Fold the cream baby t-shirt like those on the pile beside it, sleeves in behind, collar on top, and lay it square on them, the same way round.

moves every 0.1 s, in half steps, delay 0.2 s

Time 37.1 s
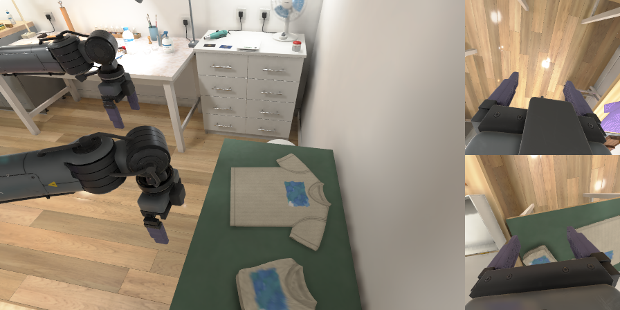C543 R462626325500600500518500598094e377564296 L415612411500600500482500402094e325566412

hold
B500503499
B499510497
B498520494
B496531490
B495540487
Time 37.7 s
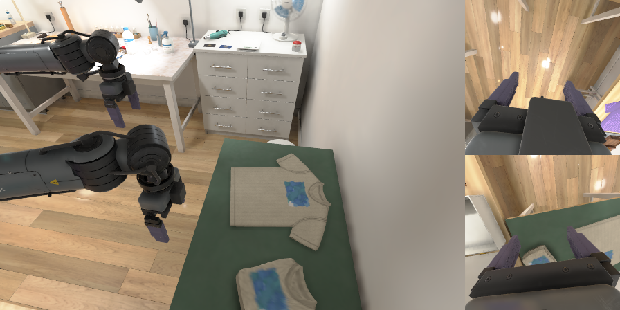C543 R463626328500600500519500598094e377564300 L416612414500600500481500402094e326566417

B495548485
B495555483
B494560481
B494564480
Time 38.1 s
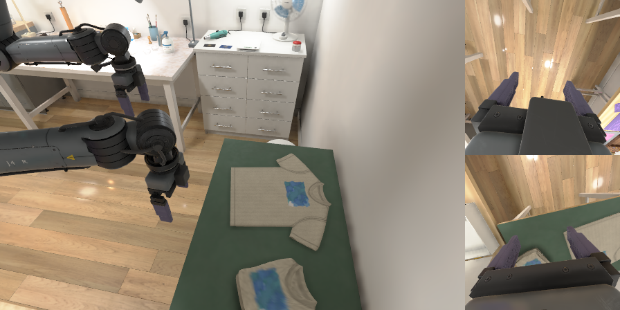C543 R463626343500600500523500597094e376564319 L420612431500600500477500403094e331566438

B493566479
B493567479
B494565479
B494562480
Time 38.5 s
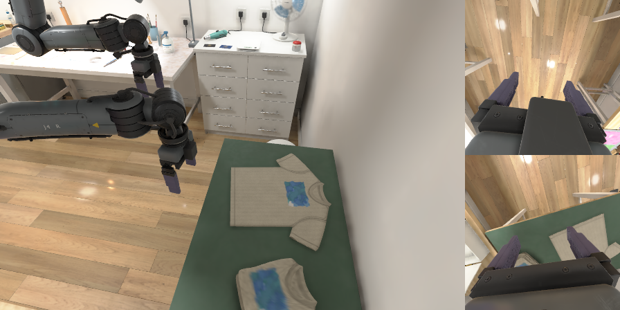C543 R465626365500600500529500596094e377564346 L428612455500600500471500404094e340566467

B494558482
B495553484
B495546486
B496537488
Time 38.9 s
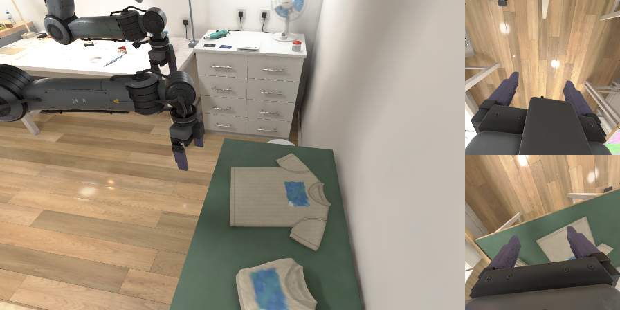C543 R469626384500600500534500594094e380564370 L437612476500600500465500406094e349566493

B497528490
B498518494
B499508498
hold
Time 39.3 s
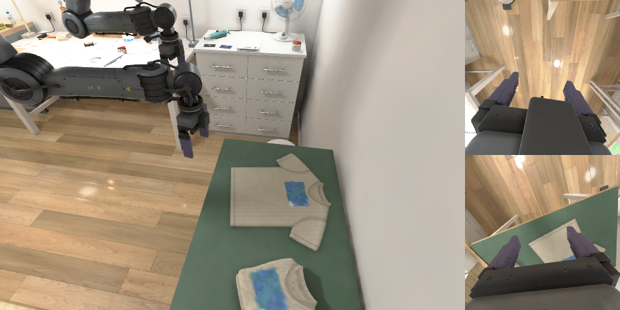C543 R471626393500600500537500593094e381564382 L442612486500600500462500407094e354566506

hold
hold
hold
hold
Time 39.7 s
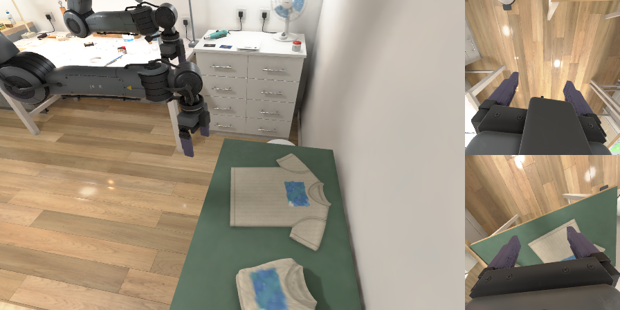C543 R471626393500600500537500593094e381564382 L442612486500600500462500407094e354566506

R503496503 L511496497500500497500
R507490504500498500497 L522490494497500494500
R511486505499496499500 L532486489497498492500
R510484507500496497495 L536484485497498492496
R512482508501496499500 L542480485497498489500
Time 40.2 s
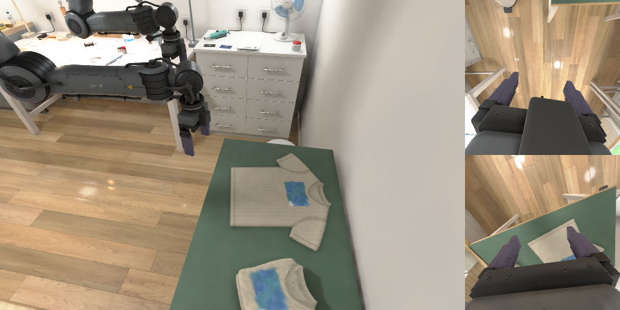C543 R472625394500600500536500593094e382564382 L445611485503600499463500407094e357567505

R514480508500496500497 L549478483495498487494
R516478510499496499500 L555478480495498487500
R514478511500494497500 L555478480495498487500
R510486507 L534486488497498492500
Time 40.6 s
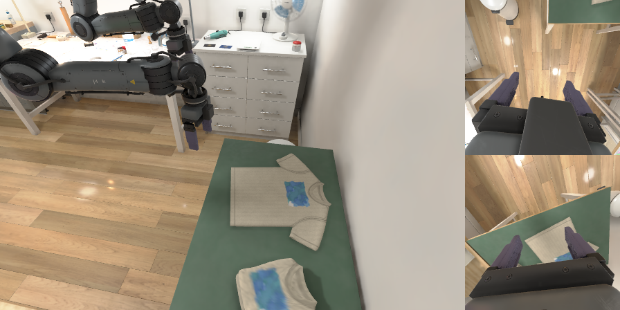C543 R475621395501600500533500594086e385562383 L455606481511599496464500407088e364570502

hold
R500500500500500500497 L501500499
R504490504500498500500 L524490490498500493497
R513478510499496499500 L552480480495498487497
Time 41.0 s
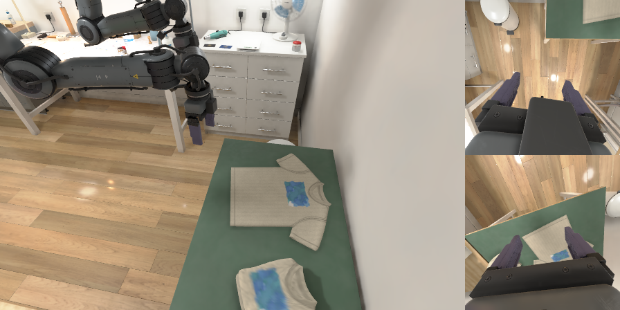C543 R477618397502600500531499595083e386562383 L461604479516599494465500406088e367571501

R514482508 L545482485496498490500
R506494503500498500500e510494496 L518492492
R499500501500498500496e508496494 L501500499501500499496
R506492503 L520494491500500494500
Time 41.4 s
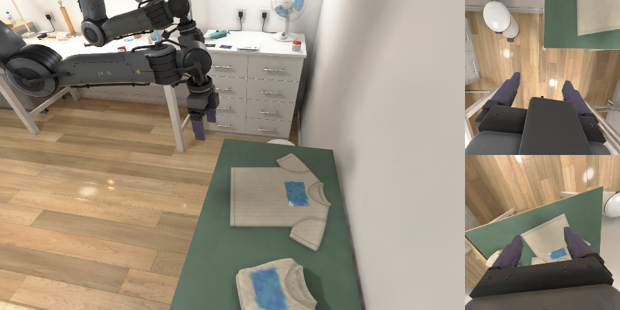C543 R479615398503600499529500596083e388560383 L469601476522597492466500406085e372572498

R514480508501496499500 L552482480495498487500
R514478508 L553480479494498489500
L525490488497500494500
R500500503500500500500
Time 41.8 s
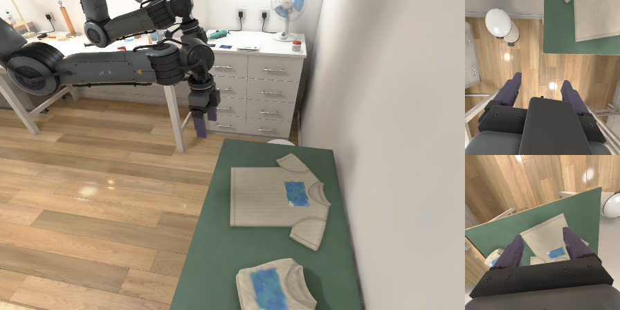C543 R481612399504600499527499596079e390559384 L475598473528596491467500406083e377573496

R504494504499498499497e510492498 L514496494498498496497
R514480508500494497500e518486501 L552484480495498487500
R519476509500494497500e518486504 L563480474497498486500
R509486505e514490502 L535488486498498493500
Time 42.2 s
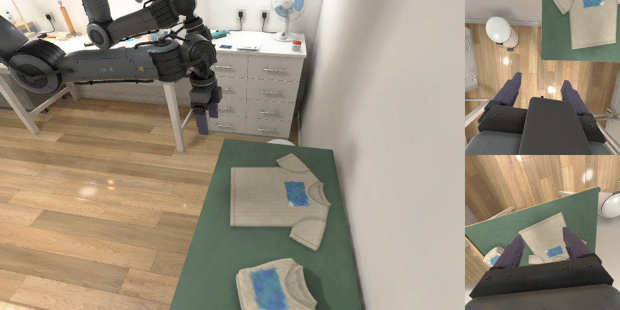C543 R482611400505600499526500597079e392557383 L480597471531594489468500405083e380574494

Re510492498
R501498501500500500496 L508498494499500499497
R512484508500496500500 L543488481497496494500
R519474512501494499500 L564480473498494493500
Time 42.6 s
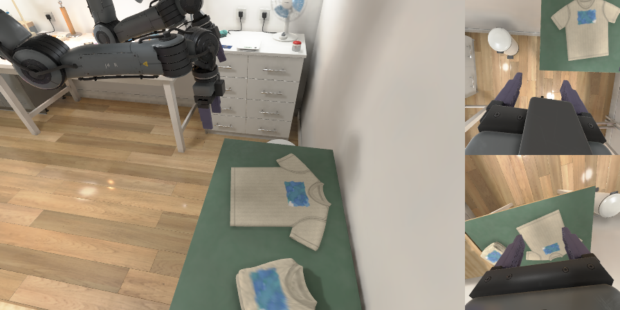C543 R483608401505600499524500597072e395555383 L486595468536593488468500405077e384574493

R513482507e518484501 L545486482
Re515488495
R500498500500500500496 L503500497499500499495
R510486507499496499500 L536490482500496497500
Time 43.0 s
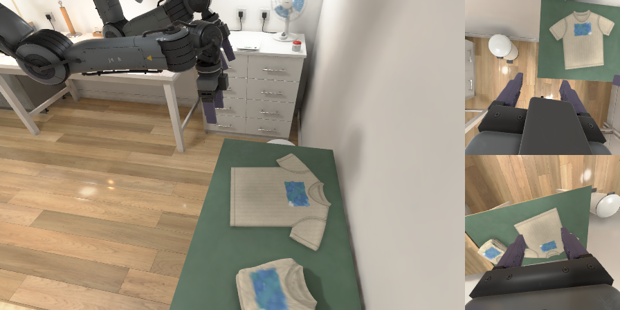C543 R486605403506600499521499598072e398552384 L496592464539591489471500404077e393574493

R520472514500494497496 L573480467500490497496
R527464515500492497500e527474506 L590476461500488497500
R523466514500492497497e533468503 L587478458498490496495
R522468515500492497500e530468504 L587480458498490496500
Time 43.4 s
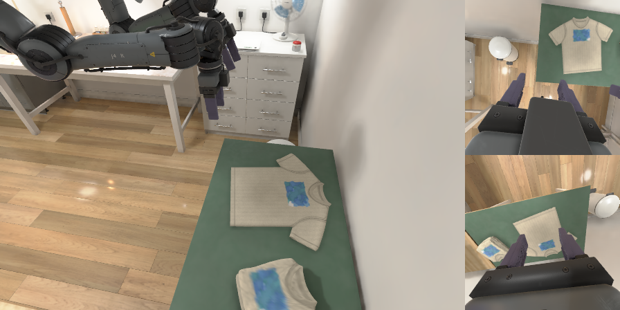C543 R489601405508600499518499598064e402549385 L506589459541591490476501403068e407572492

R522468515499492499496e526470505 L585480457500490497496
R522468515499494499500e524470504 L585480457500490497500
R520468514500494497497e524468504 L582482457498492496496
R519470512500494497500 L580484457498492496500
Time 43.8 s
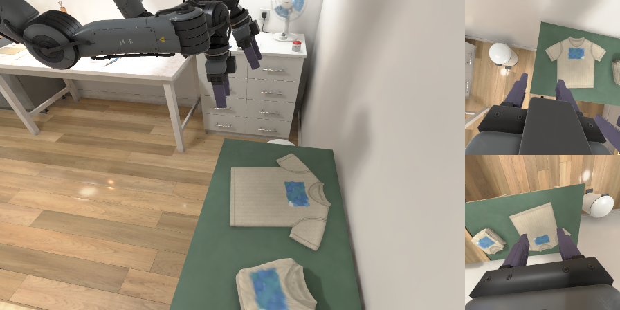C543 R494593408510600499512500599057e408542386 L525585450544590493484501401059e426565485

R519472512500494497497 L577484457500492497497
R520474514501494499500e520470502 L573484459500492497500
R519476512501494499500e523466499 L568488460497492497497
R516476510500494497500e520470500 L566490463497492497500
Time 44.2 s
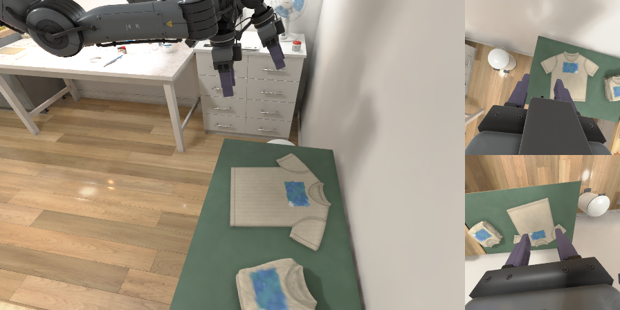C543 R498587411512599499508500600051e412536386 L543581440546589496490501401052e440554476

R513478510499494499496 L559492465500494497500
R512480508499496499500 L553492470500494497500
R512484508e517470497 L546494472500496497497
R510488507501498499500e520464494 L538496475499496499500
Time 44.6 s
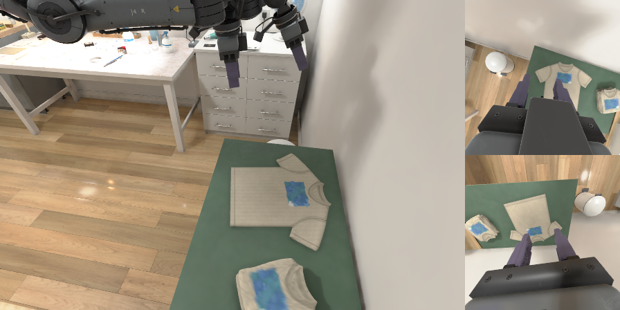C543 R502582413513599499503500600047e416530386 L557579432548588498496500400049e450542468

R507488504501496499500e515468495 L529496481
R503494503500498500500 L515498490
L504500496
hold
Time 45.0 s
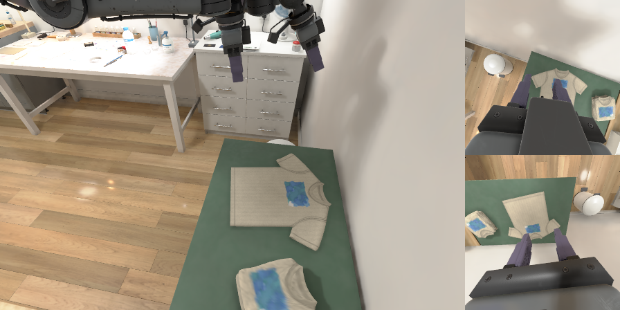C543 R503579414514599500501500600047e419524385 L564578428548588499499500400046e455533463

L500500500501500499500
hold
hold
L500500500
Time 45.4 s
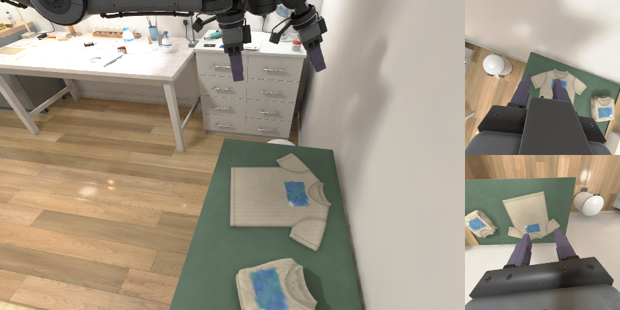C543 R503579414514599500501500600047e419524385 L564578427549587499498500400046e455533463

R500504500 L500504500
R500510500e500512500 L500510500e500512497
R499518499e500520500 L500518500e500520497
R500524500e500526500 L499524499e500526500
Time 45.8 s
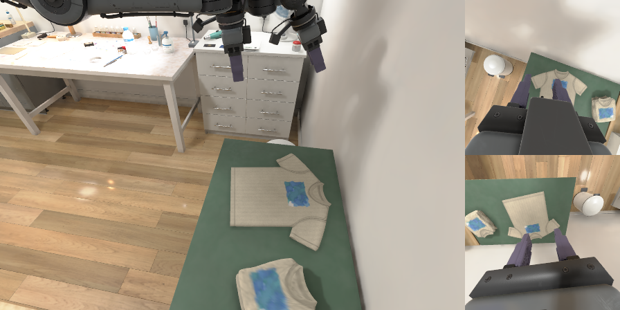C543 R503580414514599500501500600047e419525385 L564579428549587499498500400046e455534463

R500530500e500530500 L500528500e500532500
R500538500e500538500 L500538500e500538500
R500544500e500542500 L500546500e500540500
R500550500e499542499 L500550500e500540500
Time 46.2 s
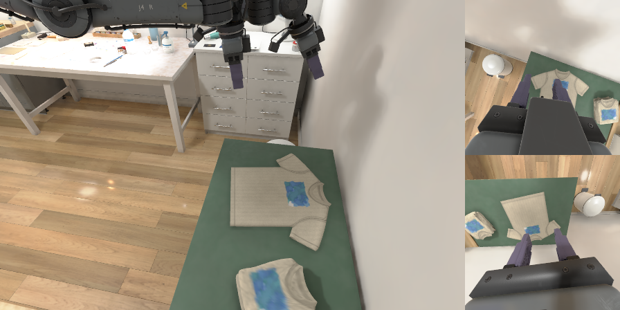C543 R503587414514599500502500600047e419532385 L564586427549587499499500400046e455541462

R500548500e499540499 L500546500e500540500
R500540500e500540500 L500540500e500540500
R500538500e500540500 L500538500e500540500
R500538500e500540500 L500538500e500540500
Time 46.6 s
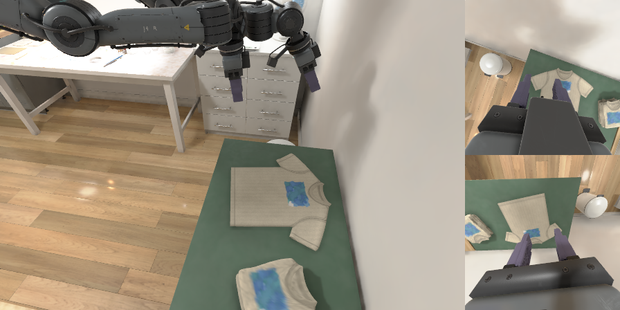C543 R503597414514599500502500600047e419541385 L564596427549587500498500400046e455549462

R500538500e500540500 L500538500e500540500
R500540500e500540500 L500540500e500540500
R500538500e500538500 L500538500e500538500
R500536500e500538500 L500536500e500538500
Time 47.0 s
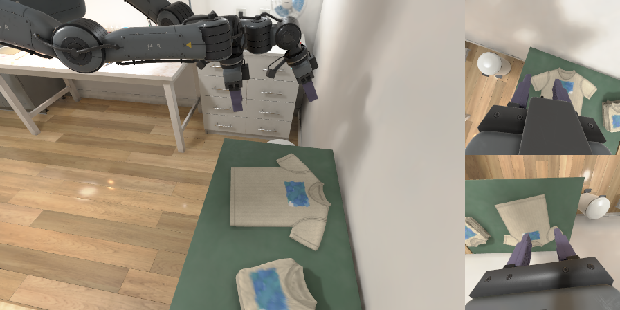C543 R503606414514599500501500600047e419550385 L564605427549587499499500400046e455558462

R500540500e500540500 L500540500e500540500
R500540500e500540500 L500540500e500540500
R500540500e500538500 L500540500e500540500
R501540501e500540500 L500540500e500540500
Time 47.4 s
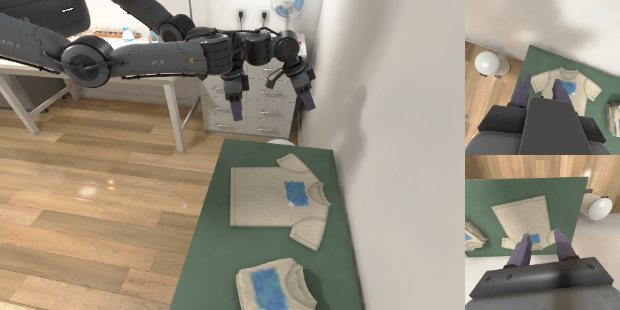C543 R503615414514599500502500600047e419558385 L564614427549587500499500400046e455567462

R500540500e500540500 L500540500e500540500
R500540500e500540500 L500540500e500540500
R501538499e500540500 L500538500e500540500
R500538500e500540500 L500538500e500540500
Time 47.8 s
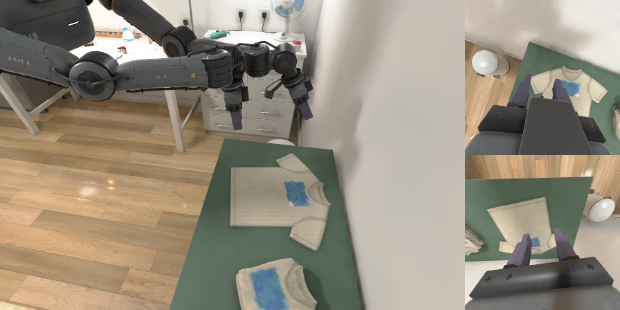C543 R503624414514599500502500600047e419567385 L564623427549587499499500400046e455576462

R500542500e500540500 L500542500e500540500
R500542500e500540500 L500542500e500540500
R500538500e500540500 L500538500e500540500
R500538500e500540500 L500538500e500540500
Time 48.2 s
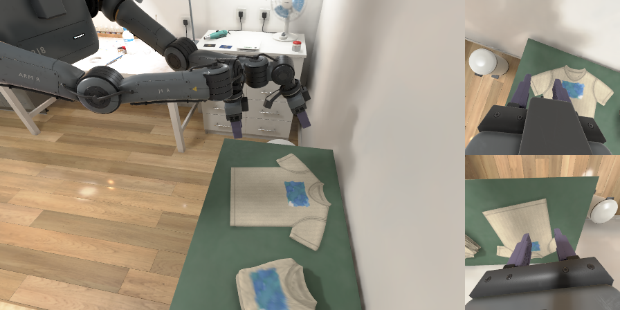C543 R503633414514599500502500600047e419576385 L564632427549587500499500400046e455584462

R500540500e500540500 L500538500e500540500
R500542500e500540500 L500542500e500540500
R500540500e500540500 L500542500e500540500
R500540500e500540500 L500540500e500540500
